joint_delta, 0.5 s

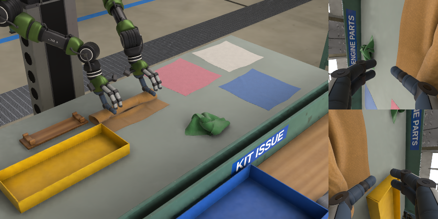R joints -36 -14 86 -13 -58 43, 441 -76 876, 85 -3 -53, 53 -1 85, 27, tips 0 -22 146, 12 21 146, -12 21 147. L joints -22 -18 88 -7 -54 23, 448 130 876, 85 -3 -53, -53 2 -85, 27, tips 0 23 146, 12 -21 147, -12 -22 147. Torso joints 830. Base. Camera 1490 -889 1724, -58 60 -54, 71 70 2

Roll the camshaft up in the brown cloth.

R434455535481495575499t500500500i500500500m500500500 L457445538482514555499t500500500i500500500m500500500 B500500500
